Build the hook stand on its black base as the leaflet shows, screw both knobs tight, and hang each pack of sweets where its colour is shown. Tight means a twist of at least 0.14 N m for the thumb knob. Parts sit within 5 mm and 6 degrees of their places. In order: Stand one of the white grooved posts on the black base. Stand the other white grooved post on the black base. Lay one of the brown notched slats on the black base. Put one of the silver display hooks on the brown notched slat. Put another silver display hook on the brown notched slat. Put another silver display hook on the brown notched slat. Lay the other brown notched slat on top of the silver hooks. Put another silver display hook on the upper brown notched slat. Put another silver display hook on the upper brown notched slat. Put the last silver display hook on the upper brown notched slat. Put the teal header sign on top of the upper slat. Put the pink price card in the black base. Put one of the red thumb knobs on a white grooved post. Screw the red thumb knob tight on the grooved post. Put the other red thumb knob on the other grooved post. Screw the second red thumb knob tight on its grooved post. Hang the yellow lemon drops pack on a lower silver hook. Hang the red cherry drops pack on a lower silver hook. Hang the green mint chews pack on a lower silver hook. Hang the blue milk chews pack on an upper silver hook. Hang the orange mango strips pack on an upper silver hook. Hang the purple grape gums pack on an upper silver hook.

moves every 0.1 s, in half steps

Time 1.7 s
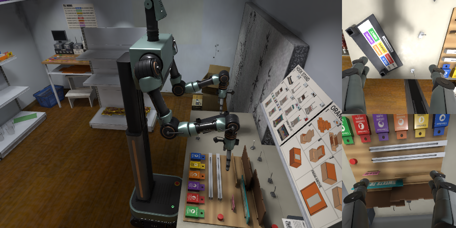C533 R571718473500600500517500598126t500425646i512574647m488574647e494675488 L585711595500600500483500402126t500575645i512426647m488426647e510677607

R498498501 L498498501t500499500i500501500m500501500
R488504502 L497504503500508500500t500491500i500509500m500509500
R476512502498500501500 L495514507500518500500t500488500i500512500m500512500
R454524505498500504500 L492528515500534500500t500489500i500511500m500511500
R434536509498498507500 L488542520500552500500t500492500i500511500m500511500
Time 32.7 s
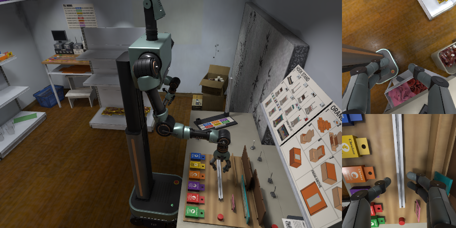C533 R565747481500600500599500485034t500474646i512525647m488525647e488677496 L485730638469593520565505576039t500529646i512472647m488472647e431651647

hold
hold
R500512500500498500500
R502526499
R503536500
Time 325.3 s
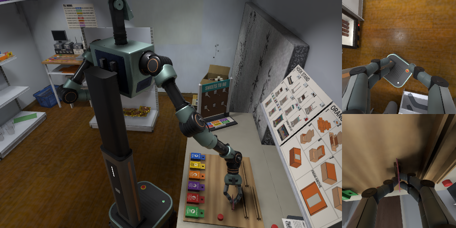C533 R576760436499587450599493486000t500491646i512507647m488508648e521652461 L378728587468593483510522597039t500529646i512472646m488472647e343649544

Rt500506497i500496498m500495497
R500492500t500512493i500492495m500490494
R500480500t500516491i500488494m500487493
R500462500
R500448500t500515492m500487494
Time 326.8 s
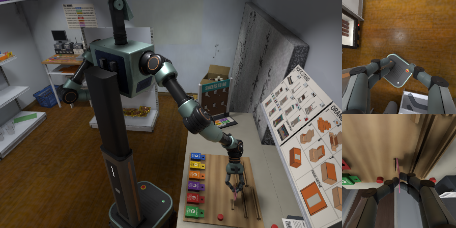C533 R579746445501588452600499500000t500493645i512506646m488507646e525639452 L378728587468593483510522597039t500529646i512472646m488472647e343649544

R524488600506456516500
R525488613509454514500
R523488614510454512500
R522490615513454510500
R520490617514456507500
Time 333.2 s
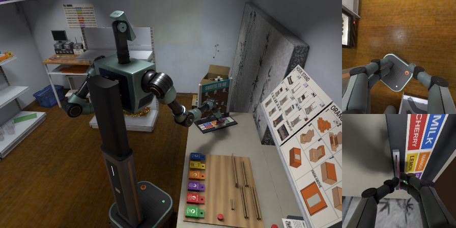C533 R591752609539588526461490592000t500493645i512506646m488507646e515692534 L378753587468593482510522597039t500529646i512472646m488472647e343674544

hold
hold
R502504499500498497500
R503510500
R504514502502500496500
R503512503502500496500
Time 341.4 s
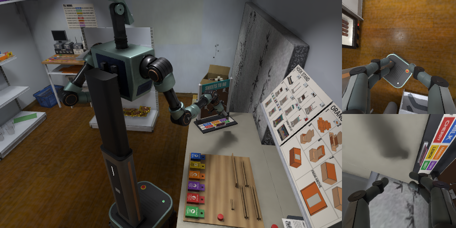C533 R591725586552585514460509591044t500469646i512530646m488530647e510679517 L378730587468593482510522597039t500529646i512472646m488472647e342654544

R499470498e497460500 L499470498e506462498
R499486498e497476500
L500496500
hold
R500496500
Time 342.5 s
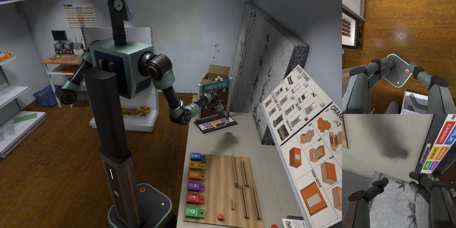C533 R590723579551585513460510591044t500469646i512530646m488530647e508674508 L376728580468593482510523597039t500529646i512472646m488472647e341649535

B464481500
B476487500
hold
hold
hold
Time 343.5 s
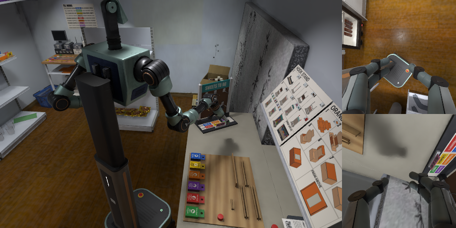C533 R587722565552584514460509591044t500469646i512530646m488530647e506674496 L374728566468593483510522597039t500529646i512472646m488472647e339649523

R501500507
hold
hold
R500502487498498501500
R500508469500494503500
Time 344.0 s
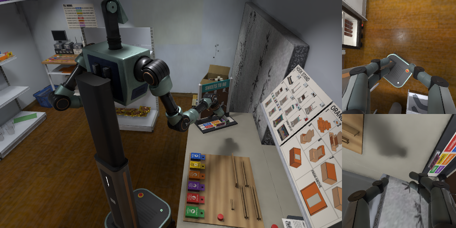C533 R588723565551585514459510591044t500469646i512530646m488530647e506673496 L374728567468593482510522597039t500529646i512472646m488472647e339649523

R500520448498490507500
R499530430493486511500
R497538413489484512500
R496542402486482514500
R492542397486482514500
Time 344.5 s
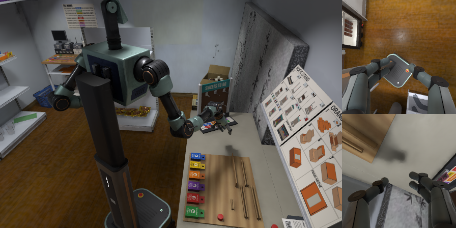C533 R587731546541590513447512584044t500469646i512530646m488530647e510672479 L374728566468593482510522597039t500529646i512472646m488472647e339649523

R488542395483482514500
R485542395482482515500
R485540395483484517500
R483536394483486517500
R483532394483486517500
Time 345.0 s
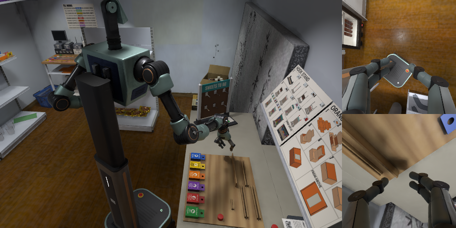C533 R583743518527596504433515573044t500469646i512530646m488530647e514665460 L374728566468593482510522597039t500529646i512472646m488472647e339649523

R482530392483486517500
R481526391483486517500
R480524389484488519500
R480520389487490519500
R480518389489492517500
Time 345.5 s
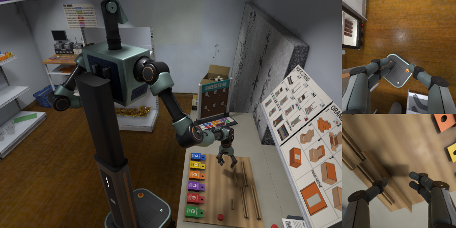C533 R578750488511599493423513562044t500469646i512530646m488530647e517656446 L374728566468593482510522597039t500529646i512472646m488472647e339649523

R479514392489492517500
R477512389490494519500
R477510389491496518500
R477510389494500515500
R478508390498504513500
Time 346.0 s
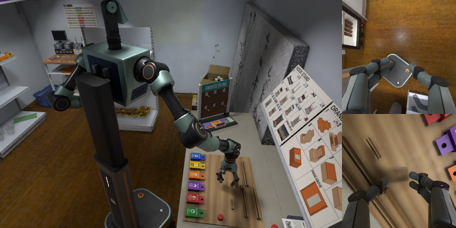C533 R572754459496599486419505558044t500469646i512530646m488530647e520647437 L374728566468593482510522597039t500529646i512472646m488472647e339649523

R477508386502508512500
R478510387506514508500
R479518395510522499500
R481522403512530490500
R485522421513534484500
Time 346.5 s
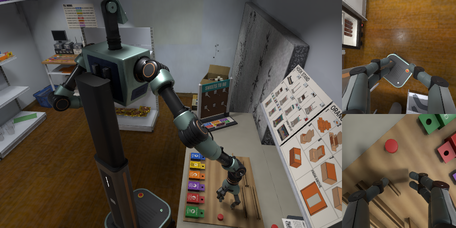C533 R566758430491599494429498570044t500469646i512530646m488530647e518640431 L374728566468593483510522597039t500529646i512472646m488472647e339649523

R490518445511530483500
R494514468507520486500
R500506487502510493500
hold
hold
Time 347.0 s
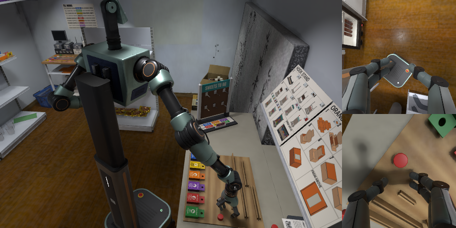C533 R565762422500600500441500581044t500469646i512530646m488530647e515641430 L374728566468593483510522597039t500529646i512472646m488472647e339649523

hold
hold
hold
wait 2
R498496504
hold
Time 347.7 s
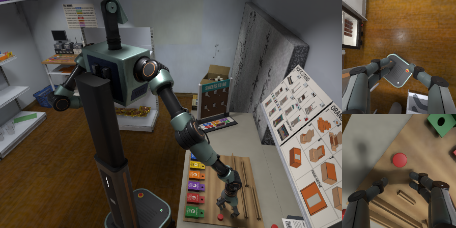C533 R565761422500600500441500581044t500469646i512530646m488530647e515641429 L374728566468593483510522597039t500529646i512472646m488472647e339649523

hold
R498498504500496500500
R497498505500490500500
R494498508500484500500
R491498508500482500500
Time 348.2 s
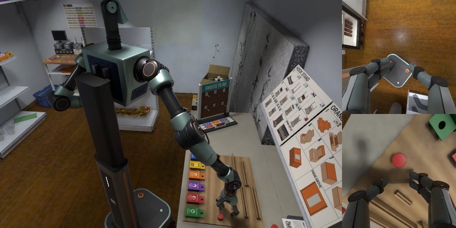C533 R564761423500600500435500576044t500469646i512530646m488530647e515641429 L374728566468593483510522597039t500529646i512472646m488472647e339649523

R483498499500486500500
R473500484500490500500
R465502472500494500500
R464504467
R475510477
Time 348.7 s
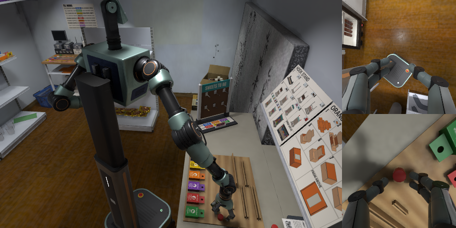C533 R557763417500600500430500571044t500469646i512530646m488530647e512639426 L374728566468593483510522597039t500529646i512472646m488472647e339649523

R485514489
R494510500
hold
hold
hold
Rt500505500i500496500m500496500
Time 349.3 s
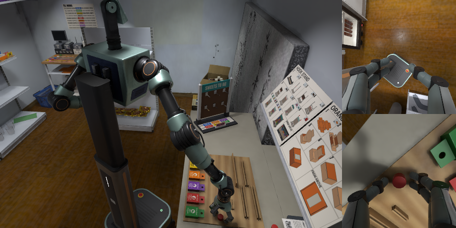C533 R556764416500600500430500571044t500468646i512530646m488530647e511641427 L374728566468593483510522597039t500529646i512472646m488472647e339649523

Rt500513500i500488500m500488500
hold
Rt500506499i500496500m500496500
R500500503t500508498i500495499m500495499
R500494503t500514495i500491497m500490497
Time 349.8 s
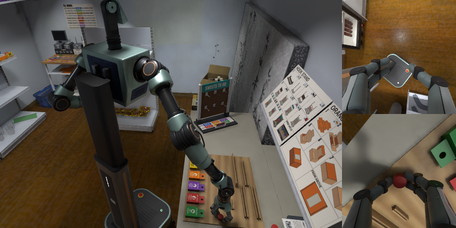C533 R556764416500600500430500571022t500480645i512519646m488520646e511641427 L374728566468593483510522597039t500529646i512472646m488472647e339649523

R500488503t500517494i500487496m500487496
R500484503
R498486501i500487496m500487496
R500490503
Ri500488496
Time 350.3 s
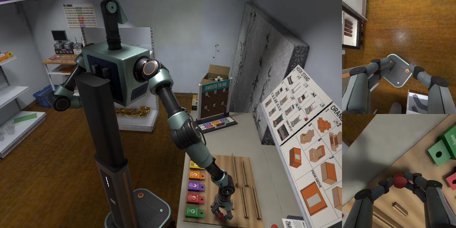C533 R556762416500600500430500571019t500482645i512518646m488518646e512638425 L374728566468593483510522597039t500529646i512472646m488472647e339649523

Rm500488496
R498498501
R498498504
R501496517501500502500
R507494536505498503500
R513490562509496508500
R516488584512496511500
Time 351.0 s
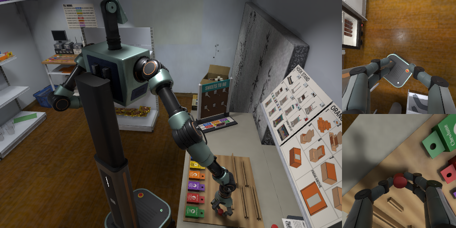C533 R557761423497600504429495570019t500482645i512518646m488518646e513638426 L374728566468593483510522597039t500529646i512472646m488472647e339649523

R518484602513494512500
R518478611514492514500
R517472614514488514500
R516470615514488514500
R516466615513486512500
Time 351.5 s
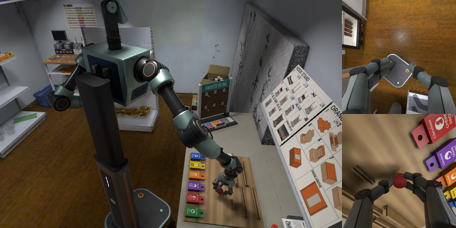C533 R562755452484598515425478562019t500482645i512518646m488518646e519640430 L374728566468593483510522597039t500529646i512472646m488472647e339649523

R516462615513484512500
R518460611511484509500
R519456612512484508500
R519454609510482505500
R521452608508482504500
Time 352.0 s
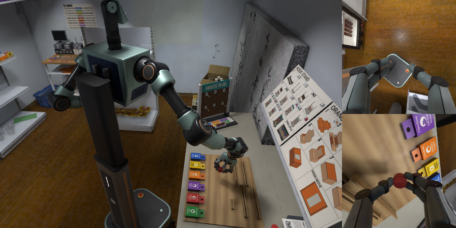C533 R567745481474594522419466548019t500482645i512518646m488518646e525644439 L374728566468593483510522597039t500529646i512472646m488472647e339649523

R521450608510482502500
R524446606508482501500
R525446604507482496500
R527444606506482495500
R524446600506484495500
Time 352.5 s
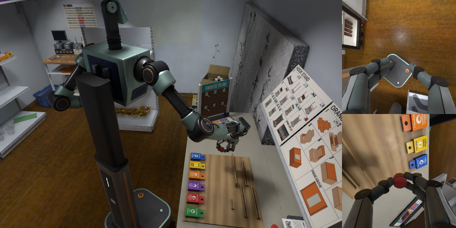C533 R574731509471593524412464531019t500482645i512518646m488518646e529651452 L374728566468593483510522597039t500529646i512472646m488472647e339649523

R526442601506484492500
R526442601505484490500
R524440600505486490500
R523438601505486490500
R519438599505488490500
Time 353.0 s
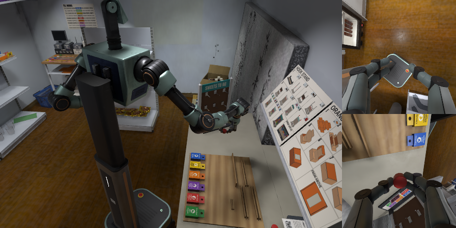C533 R581716536474594524406470517019t500482645i512518646m488518646e534656472 L374728566468593483510522597039t500529646i512472646m488472647e339649523

R516438602505488490500
R513436599504488489500
R507434601504488489500
R501434601505488490500
R496436598504488492500
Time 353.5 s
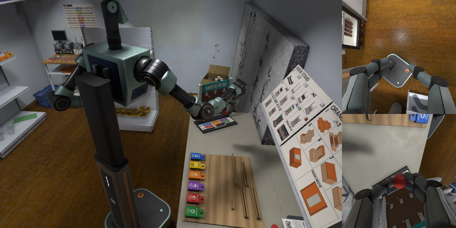C533 R585700563480595525403478505019t500482645i512518646m488518646e536655497 L374728567468593482510522597039t500529646i512472646m488472647e339649523

R492434599502488490500
R482434599501488492500
R476436596499488493500
R468438595498486491500
R461440596498484491500
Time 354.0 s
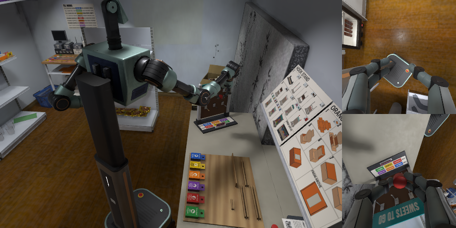C533 R581683589484596523401485493019t500482645i512518646m488518646e534647522 L374728567468593482510522597039t500529646i512472646m488472647e339649523

R451444594497482490500
R442446593495482491500
R431454589492480491500
R425462584489478491500
R420474573489478491500
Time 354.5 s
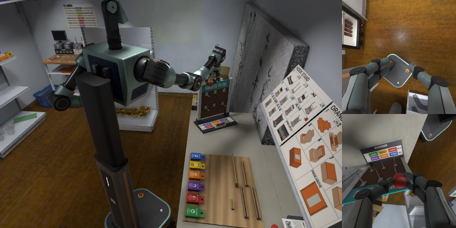C533 R565671614488598514403492476019t500482645i512518646m488518646e525634544 L374728567468593482510522597039t500529646i512472646m488472647e339649523

R419482563489478491500
R434492543491482492500
R451498528493488495500
R472500513496492498500
R487498503
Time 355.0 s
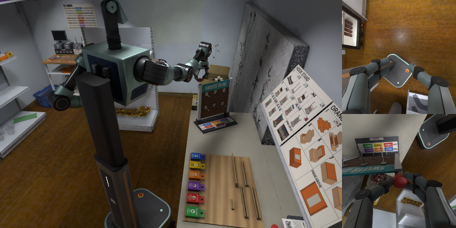C533 R550669625492600505407494463019t500482645i512518646m488518646e515626554 L374728567468593482510522597039t500529646i512472646m488472647e339649523

hold
hold
hold
hold
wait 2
R500498494
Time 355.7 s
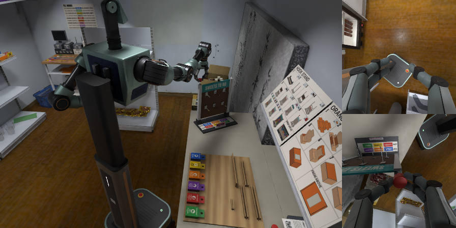C533 R549669625492600505407494463019t500482645i512518646m488518646e515626554 L374728567468593482510522597039t500529646i512472646m488472647e339649523

R501498492
hold
hold
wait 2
R499498496
hold
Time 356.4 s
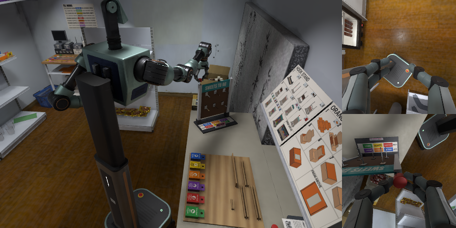C533 R550669624492600505407494463019t500482645i512518646m488518646e515627554 L374728567468593482510522597039t500529646i512472646m488472647e339649523

R500498494
R500500494
R499504496
R499508496
R499510496
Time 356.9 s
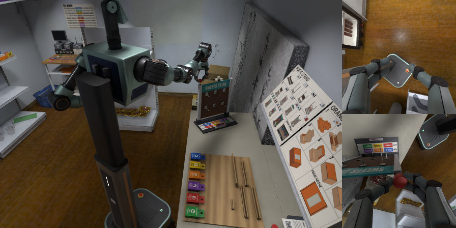C533 R550670624492600505407494463019t500482645i512518646m488518646e515628553 L374728567468593482510522597039t500529646i512472646m488472647e339649523

R500510497
R500510497
R499510498
R497510497
R497510497
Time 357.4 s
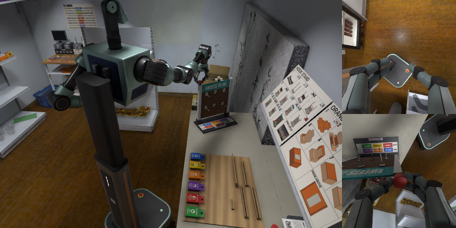C533 R550674624492600505407494463019t500482645i512518646m488518646e515629553 L374728567468593482510522597039t500529646i512472646m488472647e339649523

R500510497
R500510497
R500508497
R499498496
hold
